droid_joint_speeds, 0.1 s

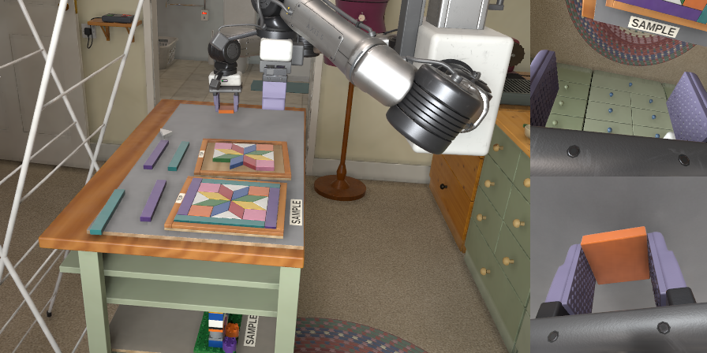R joints 85 48 -86 94 89 -93 -42, 553 -276 931, -6 0 -100, 100 -3 -6, 46. L joints 115 68 -87 111 110 -111 47, 419 368 1156, 0 0 -100, 0 -100 0, 94. Torso joints 268. Base. Camera 431 1311 1419, 0 -91 -41, -100 -2 5

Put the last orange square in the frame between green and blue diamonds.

[0.09, -0.48, -0.10, -0.09, 0.13, 0.00, 0.36, 0.53, 0.01, -0.01, 0.01, -0.02, 0.01, -0.02, 0.00, 0.00, -0.009, 0.000, 0.000, 0.00]
